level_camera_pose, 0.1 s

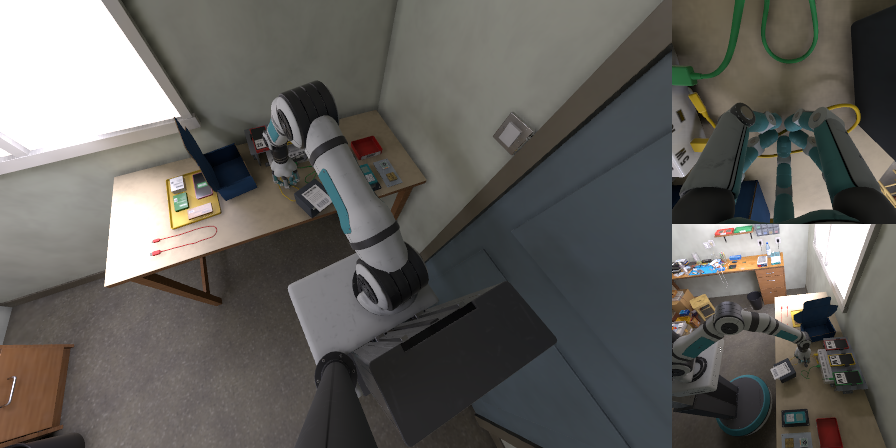R -214 815 638, 0 100 0, -50 0 -87, 16, tips 0 -19 144, 14 -4 143, 8 12 143, -9 12 143, -15 -5 142. Base. Camera 1692, 0 89 46, 100 0 0
R447704409500600500450500413016t500500500i500500500m500500500r500500500l500500500 B500500500

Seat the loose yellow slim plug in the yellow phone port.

R447705410500600500450500413020t500500501i501500500m500501501r499501500l499500501
